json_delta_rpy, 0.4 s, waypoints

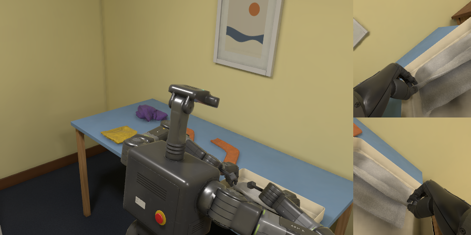R 445 -225 855, 27 0 -96, 96 -2 27, 0, tips 14 40 123, 21 53 126, 4 51 124, -13 51 122, -28 53 110. L 453 33 855, 30 -1 -95, -95 1 -30, 1, tips 16 -38 125, 22 -54 127, 4 -55 125, -13 -51 122, -29 -54 110. Base. Camera -644 -678 1721, 65 64 -40, 71 -70 3

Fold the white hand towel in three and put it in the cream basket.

{"right": {"position": {"x": 0.7, "y": -0.1, "z": 0.3}, "rotation": {"roll": -0.2, "pitch": 0.7, "yaw": 0.0}, "grip": 0.41, "thumb": {"thumb_x": 1.1, "thumb_y": -20.3, "thumb_z": 1.2}, "index": {"index_x": 0.1, "index_y": 20.0, "index_z": -1.0}, "middle": {"middle_x": 0.1, "middle_y": 23.1, "middle_z": 1.6}, "ring": {"ring_x": 0.7, "ring_y": 21.3, "ring_z": -0.7}, "little": {"little_x": 0.6, "little_y": 21.2, "little_z": -0.8}}, "left": {"position": {"x": 0.1, "y": 0.4, "z": 0.1}, "rotation": {"roll": -0.1, "pitch": 0.0, "yaw": 0.0}, "grip": 0.41, "thumb": {"thumb_x": -0.4, "thumb_y": 18.6, "thumb_z": -0.3}, "index": {"index_x": -1.6, "index_y": -19.1, "index_z": -0.7}, "middle": {"middle_x": 0.0, "middle_y": -18.7, "middle_z": 0.2}, "ring": {"ring_x": -0.6, "ring_y": -23.1, "ring_z": 1.1}, "little": {"little_x": 0.9, "little_y": -20.3, "little_z": -0.4}}, "base": {"forward": 0.4, "left": 0.1, "turn_left": 0.0}}
